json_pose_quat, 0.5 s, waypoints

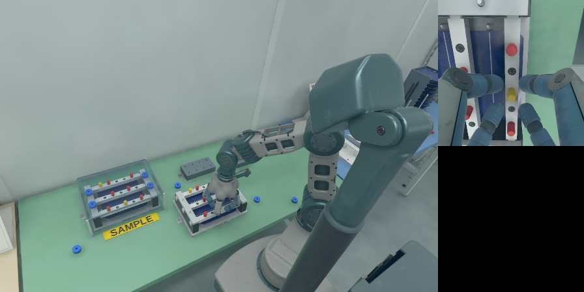R 358 40 87, 1 1 -100, -69 72 0, 35, tips 0 -27 157, 26 0 158, 0 27 158, -26 0 158. Base. Camera -150 453 921, 62 -45 -64, -52 -85 10
{"arm": {"position": [0.358, 0.040, 0.087], "rotation": [0.008, -0.372, 0.928, 0.001], "gripper": 0.035, "thumb": [0.000, -0.027, 0.157], "index": [0.026, 0.000, 0.158], "middle": [0.000, 0.027, 0.158], "ring": [-0.026, 0.000, 0.158]}, "base": [0.000, 0.000, 0.000]}

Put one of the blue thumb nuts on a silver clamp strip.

{"arm": {"position": [0.360, -0.013, 0.137], "gripper": 0.038, "thumb": [0.000, -0.028, 0.157], "index": [0.028, 0.000, 0.158], "middle": [0.000, 0.028, 0.158], "ring": [-0.029, 0.000, 0.158]}}
